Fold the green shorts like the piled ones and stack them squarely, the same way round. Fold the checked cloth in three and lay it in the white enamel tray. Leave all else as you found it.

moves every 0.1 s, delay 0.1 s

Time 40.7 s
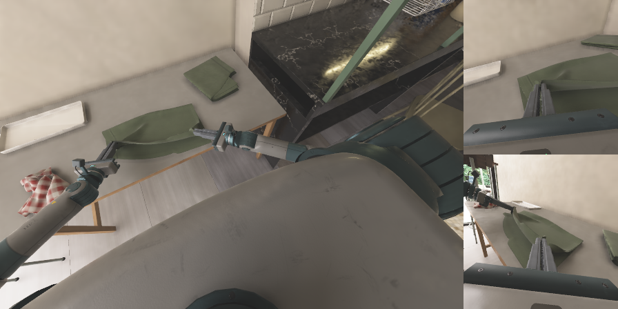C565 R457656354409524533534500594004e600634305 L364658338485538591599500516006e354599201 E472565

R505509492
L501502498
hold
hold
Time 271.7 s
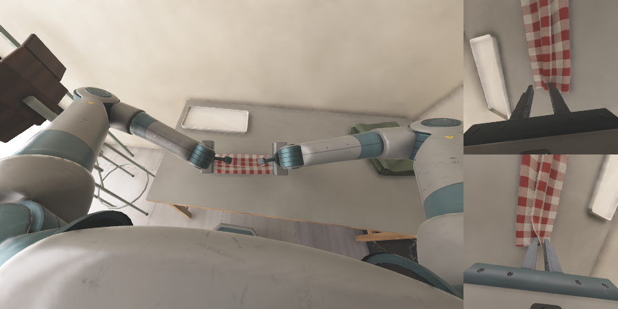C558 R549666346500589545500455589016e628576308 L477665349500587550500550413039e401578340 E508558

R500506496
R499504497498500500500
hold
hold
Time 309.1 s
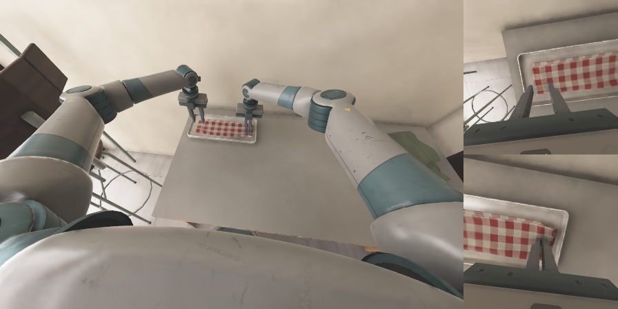C558 R523671398500600500599500488006e570574332 L455658403500600505599501488040e398576338 E508558

hold
R501495499500500501503
R501490498500500501512
R501483498501500500500
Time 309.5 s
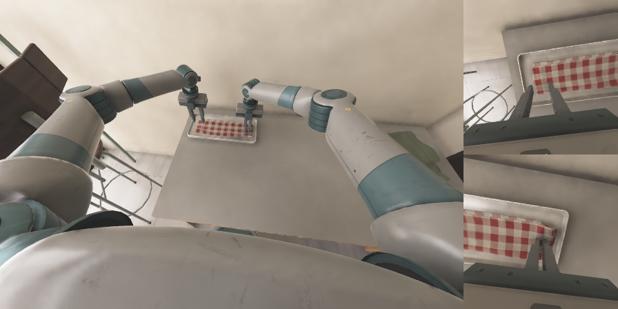C558 R523670397500600500599500488018e570574332 L455658403500600505599501488040e398576338 E508558

R500478497502500500512
R500476494503500500500
R501476492503500500507
R501478491503500500500
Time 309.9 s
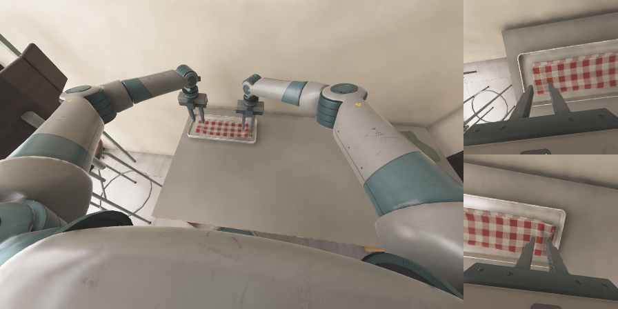C558 R523664397500600502599500488037e574570332 L455658403500600505599501488040e398576338 E508558

R501482491502500500500
R501486492
R500489494501500500500
hold
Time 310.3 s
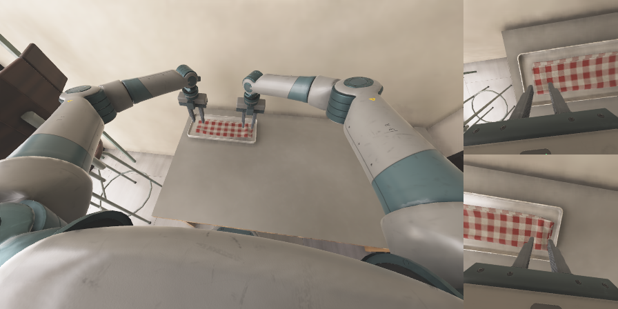C558 R523658394500600505599500488037e580566332 L455658403500600505599501488040e398576338 E508558

R501497498501500500503
R501498499500500500500
hold
hold
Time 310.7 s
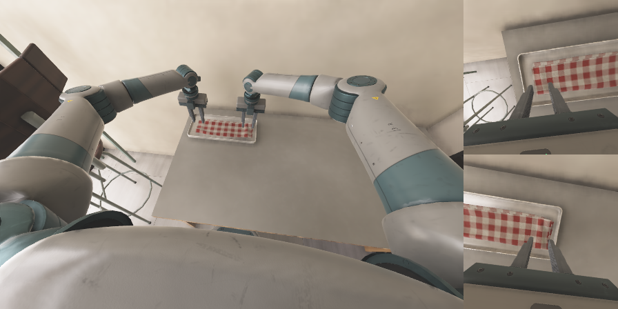C558 R523657394500600505599500488040e581565332 L455658403500600505599501488040e398576338 E508558

hold
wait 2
R503492496501500500511e502494501 L502491497501500500511
R505484493501500500525e509488500 L504482493501500500526
R511474486e519481499 L508472486
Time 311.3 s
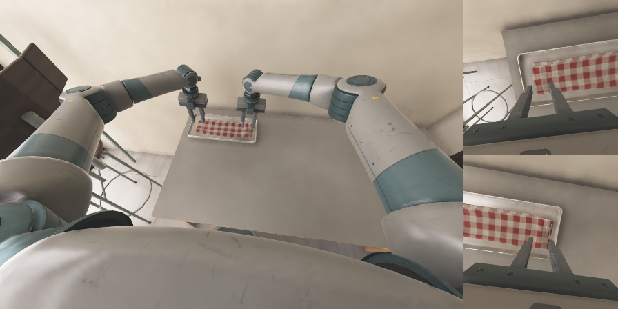C558 R523657394500600505599500488051e581564332 L455657403500600505599501488051e398575338 E508558

R516469479501501500513 L512468480501500499512
R521468473 L516467475501501499500
R522469471501501500512 L518468472501501499512
R524471469 L520470471
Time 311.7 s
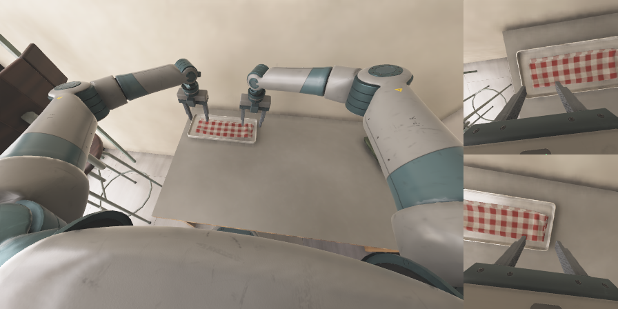C558 R527648388501600507599500488078e590557331 L459648398501600507599500488078e394572337 E508558

R525474468500500500509 L521473469501500500510
R527476466 L522476468
R528479465500501500508 L523478468500501500508
R528480464e536485483 L524480468
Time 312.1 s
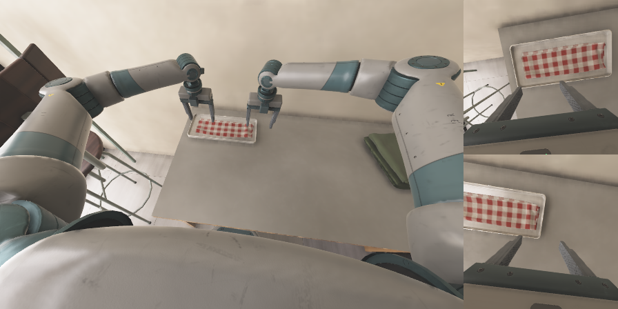C558 R535639378501600508599500487099e604551327 L465639388501600508599500488100e393569337 E508558

R528482464500501500508e535485482 L524481468500501500507e506497504
R529483464 L524483468e509495506
R529484464499500500507 L524484468500500500507e511495507
R529484464 L524484468
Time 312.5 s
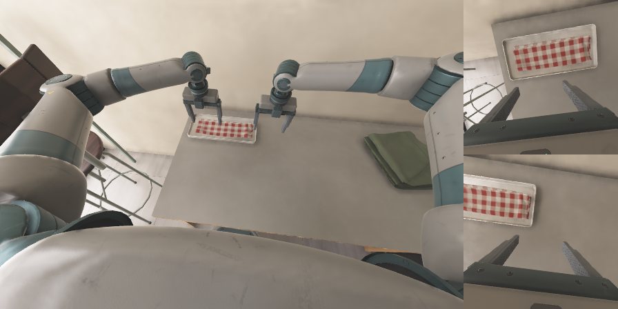C558 R544633367501600509599500486115e616546321 L473633378501600509599500487115e394567339 E508558

R529484464499500500504 L524484468500501500504
R526486468 L522486471
R522488472 L518488474
R516491479500501499500 L513491480
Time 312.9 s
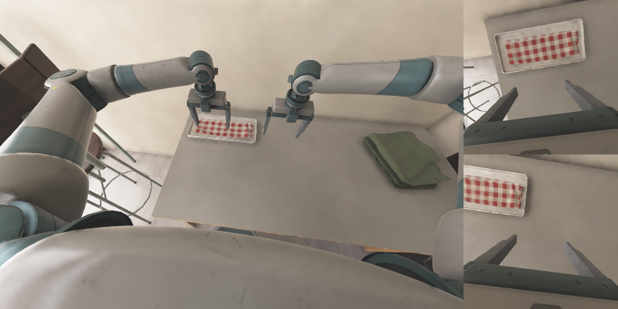C558 R554628356501600509599501486126e628542313 L481628368501600509599500486126e398565341 E508558

R511493484 L510494486
R507496490 L506496491
hold
hold
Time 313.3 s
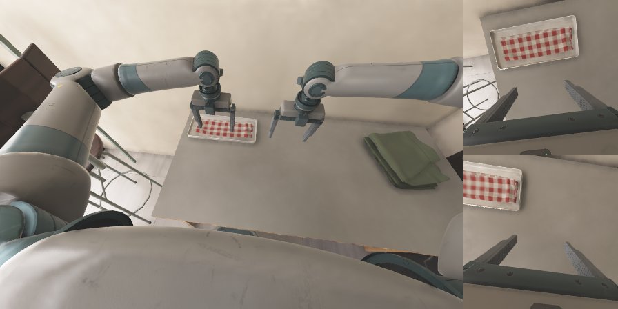C558 R558626350501600509599500486126e633541308 L485626363501600509599500486126e400565342 E508558

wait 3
R499499499
R498499500 L499500500
hold
hold
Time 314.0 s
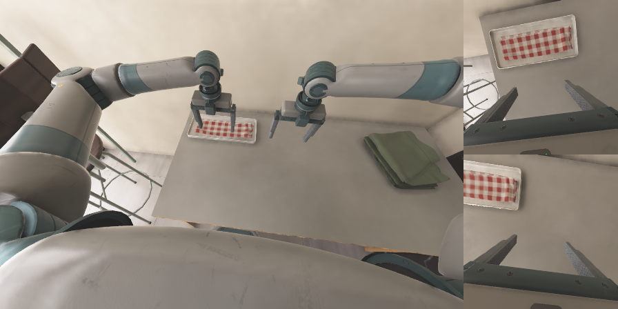C558 R558626350501600509599500486126e632541308 L485626363501600509599500486126e401565342 E508558

hold
hold
hold
hold
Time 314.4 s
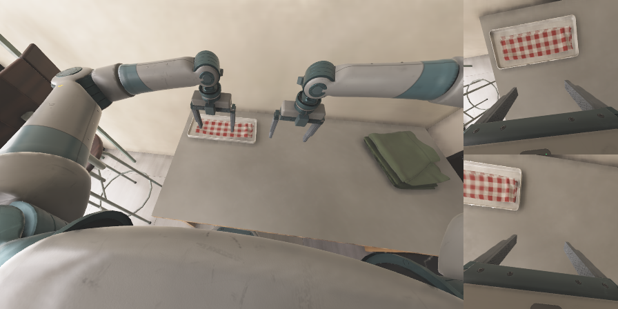C558 R558626350502600509599500486126e632541308 L485626363501600509599500486126e401565342 E508558

hold
hold
hold
hold
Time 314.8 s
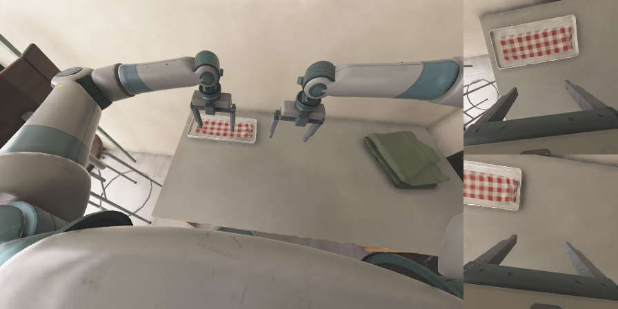C558 R558626350501600509599500486126e632541308 L485626363501600509599500486126e401565342 E508558

done
